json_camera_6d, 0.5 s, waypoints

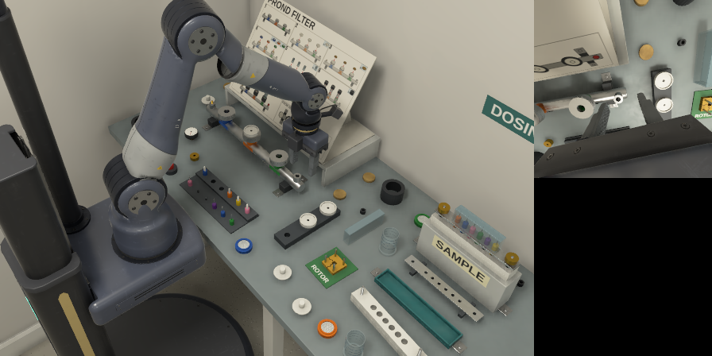R 91 -34 1435, 0 71 70, 69 51 -51, 52. Base. Camera 1892, -1 -71 -70
{"arm": {"position": [0.091, -0.034, 1.435], "rotation": [0.720, -0.489, 0.493, 0.694, 0.508, -0.510], "gripper": 0.052}, "base": [0.000, 0.000, 0.000]}

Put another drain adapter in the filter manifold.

{"arm": {"position": [0.154, 0.047, 1.410], "rotation": [0.672, -0.519, 0.528, 0.741, 0.471, -0.479], "gripper": 0.052}, "base": [0.000, 0.000, 0.000]}
